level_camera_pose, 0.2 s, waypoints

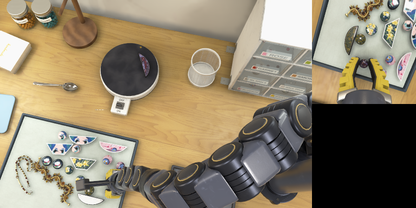R -122 842 50, -40 92 -1, 0 1 100, 22. Camera 865, 0 95 31, 100 0 0
R470710262460592499500501600022

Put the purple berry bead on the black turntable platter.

R470711262460592499500501600018
